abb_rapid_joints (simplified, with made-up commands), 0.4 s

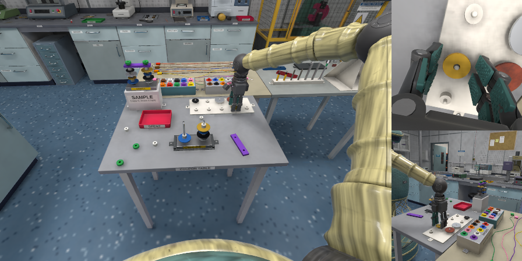R joints 122 43 31 82 -58 -62 -58, 842 -454 35, 1 0 -100, 97 -23 1, 52. Torso joints 522. Camera 130 -24 595, 70 -20 -68, -28 -96 0
MoveAbsJ [122.5,42.9,31.3,81.7,-58.3,-61.6,-58.1], v10, fine, tool0;
g_MoveTo 52.0;
Set_torso [521.6];

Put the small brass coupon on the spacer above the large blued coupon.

MoveAbsJ [122.4,42.9,31.4,81.7,-58.3,-61.6,-58.1], v10, fine, tool0;
g_MoveTo 31.0;
